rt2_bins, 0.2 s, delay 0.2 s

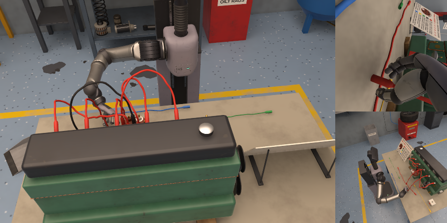R 375 -385 35, 61 -15 -78, 32 95 7, 30, tips 12 18 104, 20 61 105, 5 61 105, -8 34 55. Base. Camera 1331 -174 1102, -69 5 -72, 11 99 -4

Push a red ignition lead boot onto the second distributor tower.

0 128 128 128 128 128 128 158 128 128 128 128 128 128 128 128 128 128 128 128 128 128 128
